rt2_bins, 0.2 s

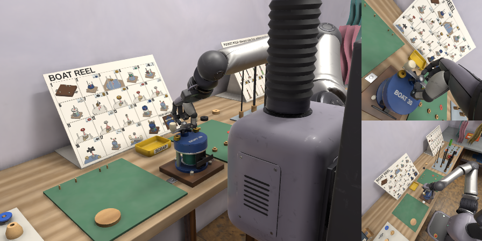R 407 -129 119, 0 0 -100, 100 -7 0, 14, tips 14 21 90, 14 58 91, 5 36 63, -8 34 56. Base. Camera -158 409 429, 69 -64 -35, -69 -72 -5

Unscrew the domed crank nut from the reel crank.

0 129 128 127 128 128 128 232 128 132 128 128 125 128 128 128 128 128 128 128 128 128 128
